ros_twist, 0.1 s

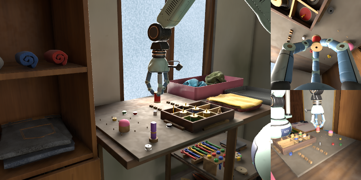R 465 -68 142, 2 0 -100, 36 93 1, 23, tips 0 -18 146, 18 10 146, -17 10 146. Base. Camera 1 731 366, 57 -79 -23, -81 -59 -2

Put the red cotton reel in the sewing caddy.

twist: {linear: {x: -0.154, y: -0.135, z: -0.012}, angular: {x: 0.00, y: 0.00, z: 0.00}}
gripper: {position: 0.008}
thumb: {thumb_x: 0.000, thumb_y: 0.000, thumb_z: 0.000}
index: {index_x: 0.000, index_y: 0.000, index_z: 0.000}
middle: {middle_x: 0.000, middle_y: 0.000, middle_z: 0.000}
cmd_vel: {linear: {x: 0.000, y: 0.000}, angular: {z: 0.00}}
